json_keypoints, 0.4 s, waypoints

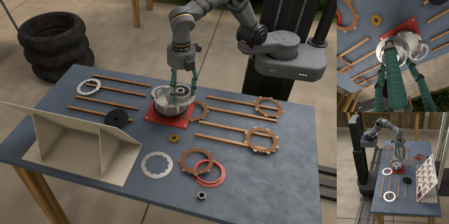R 461 -379 146, 4 0 -100, 21 -98 1, 79. Base. Camera 1300 -180 893, -68 -20 -70, -27 96 -2
{"arm": {"points": [456.5, -379.4, 265.6, 450.8, -330.5, 145.4, 471.9, -427.5, 146.0]}, "base": [0.0, 0.0, 0.000]}

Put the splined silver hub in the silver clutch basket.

{"arm": {"points": [418.5, -427.8, 270.3, 414.4, -386.5, 149.8, 433.1, -470.5, 151.0]}}
